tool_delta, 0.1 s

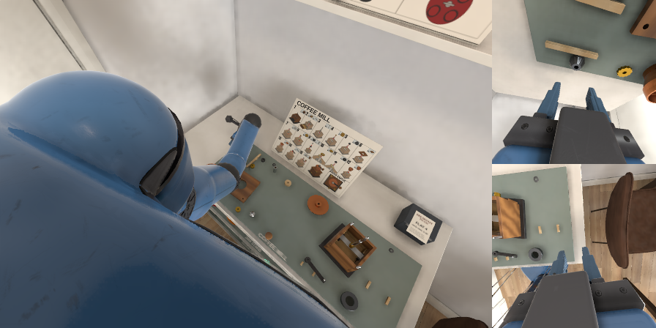R 525 709 -94, 16 97 20, 79 0 -61, 32. L -52 821 669, -34 89 29, -65 0 -76, 51. Base. Camera 922, 0 84 54, 100 0 0

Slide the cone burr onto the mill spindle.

R495500522500500500500 L510499520500500500500 B500500500
